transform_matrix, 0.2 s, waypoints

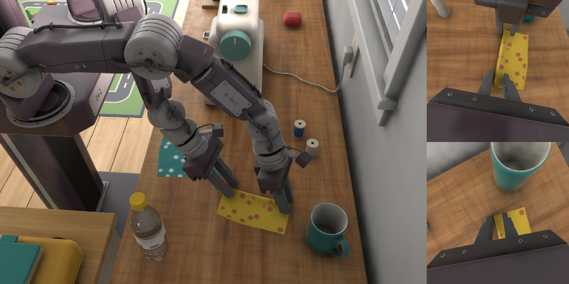R 609 -247 21, 27 -14 -95, -26 -96 7, 24. L 471 -211 23, 54 -14 -83, -27 -96 -1, 24. Camera 526 -752 823, -11 65 -75, 99 10 -5
right matrix: 0.925 -0.264 0.273 0.609 -0.233 -0.962 -0.143 -0.247 0.301 0.069 -0.951 0.021; gripper: 0.024
left matrix: 0.799 -0.268 0.538 0.471 -0.228 -0.963 -0.141 -0.211 0.556 -0.010 -0.831 0.023; gripper: 0.024

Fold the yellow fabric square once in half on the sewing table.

right matrix: 0.925 -0.264 0.272 0.612 -0.232 -0.962 -0.144 -0.232 0.300 0.070 -0.951 0.021
left matrix: 0.800 -0.268 0.537 0.475 -0.228 -0.963 -0.141 -0.195 0.555 -0.010 -0.832 0.022
